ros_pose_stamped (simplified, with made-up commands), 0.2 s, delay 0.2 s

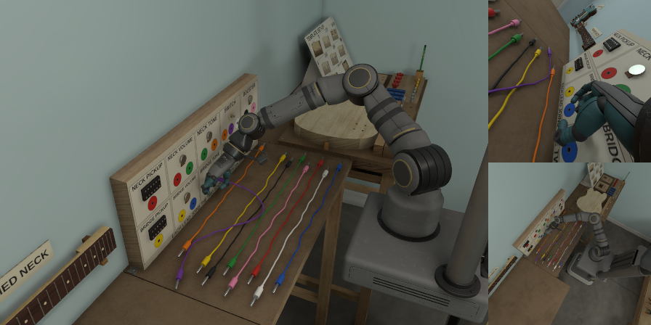R 577 70 74, 21 8 -97, 37 92 16, 24, tips 14 14 90, 13 65 92, 5 37 62. Base. Camera 65 917 797, 37 -76 -53, -90 -43 -2
pose: {position: {x: 0.5770, y: 0.0697, z: 0.0743}, orientation: {x: 0.194, y: 0.975, z: 0.062, w: 0.094}}
gripper: {position: 0.0237}
thumb: {thumb_x: 0.0137, thumb_y: 0.0144, thumb_z: 0.0903}
index: {index_x: 0.0135, index_y: 0.0647, index_z: 0.0916}
middle: {middle_x: 0.0051, middle_y: 0.0367, middle_z: 0.0623}
base: {forward: 0.0000, left: 0.0000, turn_left: 0.000}

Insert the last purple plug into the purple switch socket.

pose: {position: {x: 0.5647, y: 0.1608, z: 0.0777}, orientation: {x: 0.323, y: 0.941, z: 0.097, w: -0.021}}
thumb: {thumb_x: 0.0136, thumb_y: 0.0144, thumb_z: 0.0902}
index: {index_x: 0.0135, index_y: 0.0640, index_z: 0.0916}
middle: {middle_x: 0.0051, middle_y: 0.0366, middle_z: 0.0622}
base: {forward: 0.0001, left: 0.0000, turn_left: 0.000}
